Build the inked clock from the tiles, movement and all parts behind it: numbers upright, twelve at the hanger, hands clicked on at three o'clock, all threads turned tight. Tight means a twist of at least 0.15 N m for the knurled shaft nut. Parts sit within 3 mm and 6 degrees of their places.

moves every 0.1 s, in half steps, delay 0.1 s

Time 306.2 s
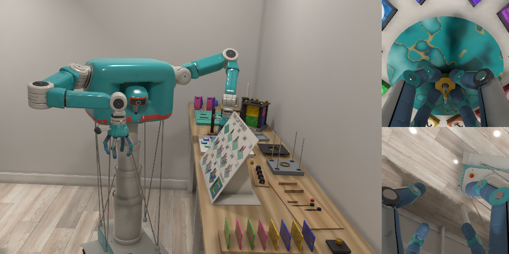C516 R433634592500600500516500599067t500460623i541500623m500540623r460500623e361575585 L556651715499600500493500600019t500516622i516500623m500483623r484500623e556548768

L500498500500484500500t500501500i501500500m500499500r499500500
L500498500500444500500t500502500i502500500m500498500r498500500
L501498502502404499500t500503500i503500500m500497500r496500500
L499498503503384501500t500504500i503500500m500496500r495500500
L498498501501380502500i502500499r496500500
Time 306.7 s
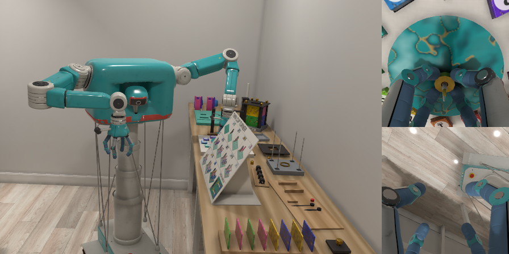C516 R433634593500600500516500599067t500460623i541500623m500540623r460500623e361575585 L556651715500600500455500589024t500518623i519500624m500481623r482500623e557548768

L500498500501378502500t500501500
L500498500501378502500t500501500i502500499r498500500
L499498503503378501500i502500500m500499500
L499498503503380501500t500501500
L498496501500380500500
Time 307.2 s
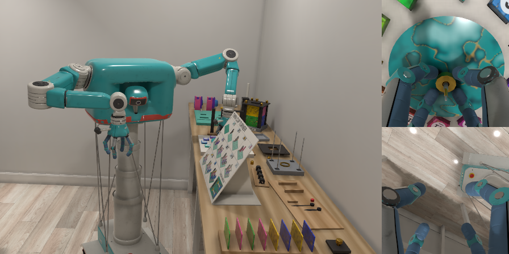C516 R433634592500600500516500599067t500460623i541500623m500540623r460500623e361575585 L556651715499600500401500487030t500521623i522500623m500478623r478500623e557549768

L500496500500378500500t500501500
L500498500501378502500
L500498500501380502500
L498498501503380501500
L499498503503380501500
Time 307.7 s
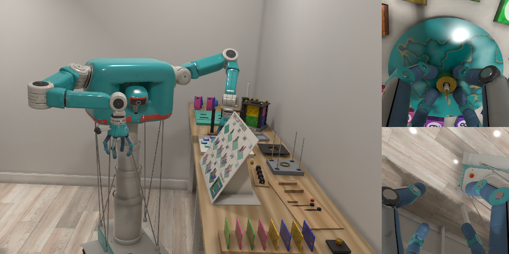C516 R433634593500600500516500599067t500460623i541500623m500540623r460500623e361575585 L556651715500600500468500405031t500522623i522500623m500478623r477500623e557548768

L499498503500378500500
L500498500500378500500
L500498500501378502500
L501498502503378501500
L499496503503380501500
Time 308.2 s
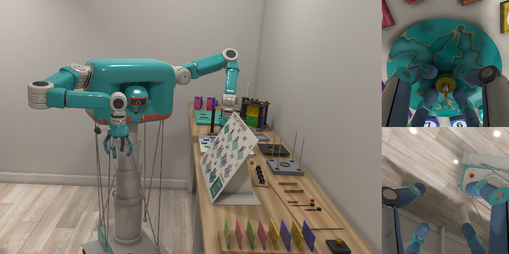C516 R433634592500600500516500599067t500460623i541500623m500540623r460500623e361575585 L556651715500600500572500431031t500522623i522500623m500478623r477500623e557548768

L498496501501380502500
L498498501501380502500
L500498500501378502500
L500498500501378502500
L500498500503380501500
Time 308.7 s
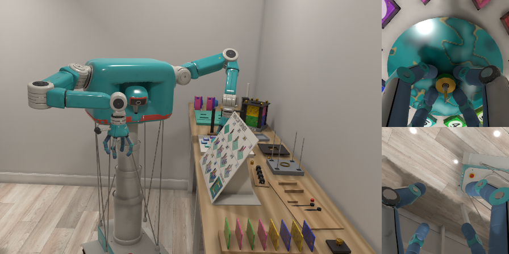C516 R433634593500600500516500599067t500460623i541500623m500540623r460500623e361575585 L556651715499600500597501524031t500522623i522500623m500478623r477500623e557548768

L499498503503380501500
L501498502500388500500
L500496500500428500500
L498496501
L498498501500496500500
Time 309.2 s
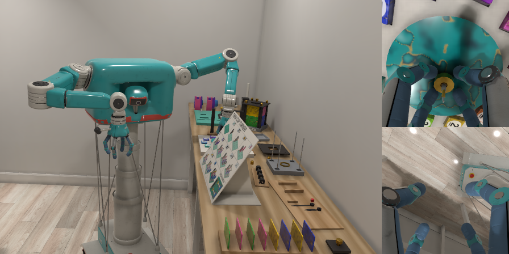C516 R433634593500600500516500599067t500460623i541500623m500540623r460500623e361575585 L556651715500600500534500594031t500522623i522500623m500478623r477500623e556548768

hold
hold
L501498502500502500500t500497501i496500500m500504500r504500500
L501498502500506500500t500496501i495500500m500505500r505500500
L499498503500516500500t500496500i495500500m500505500r505500500
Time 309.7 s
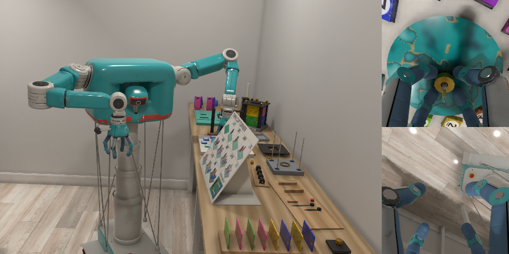C516 R433634593500600500516500599067t500460623i541500623m500540623r460500623e361575585 L556651715500600500535500594027t500520623i520500623m500480623r479500623e557548768

L498498501500532500500t500494500i494500500m500505500r505500500
L500498500500566500500t500494500i494500500m500501500r505500500
L500498500499600498500t500495500i494500500r506500500
L500498500497616499500t500498499i496500498m500504498r503500499
L500498500497620499500t500496497i491500495m500511496r507500496
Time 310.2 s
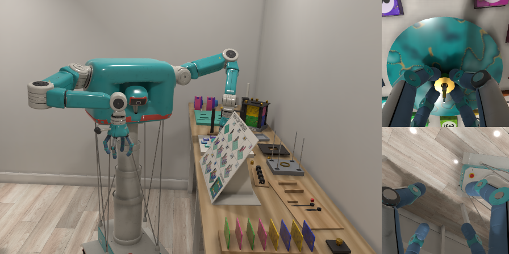C516 R433634593500600500516500599067t500460623i541500623m500540623r460500623e361575585 L556651715500600500581500559021t500516624i517500625m500481624r483500624e557549768

L498498501499618498500t500492495i486500492m500515493r512500493
L499498503499618498500t500494496i489500494m500512495r510500494
L501496502497620499500t500494497i490500495m500510495r510500495
L501496502497620499500
L500496500499620498500
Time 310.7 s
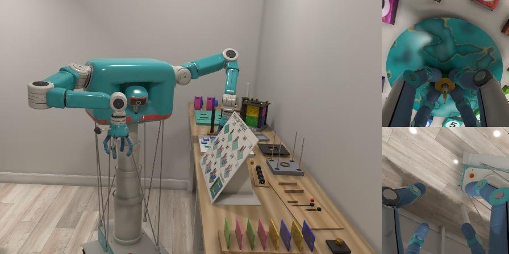C516 R433634593500600500516500599067t500460623i541500623m500540623r460500623e361575585 L556651715500600499589500455019t500515623i516500623m500483623r484500623e557548768

L500498500499618498500m500510496
L500498500499618498500
L501496502497620499500
L501496502497620499500
L499498503499618498500
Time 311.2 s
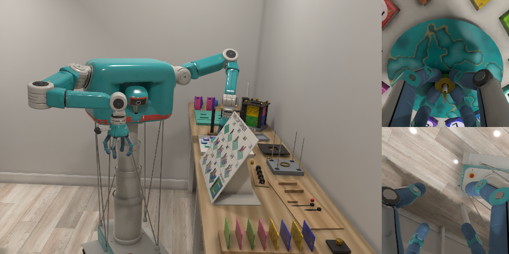C516 R433634592500600500516500599067t500460623i541500623m500540623r460500623e361575585 L556651715500600500489500401019t500515623i516500623m500483623r484500623e557548768

L499498503499618498500
L500498500497620499500
L500498500497620499500
L501498502499618498500
L501498502499618498500
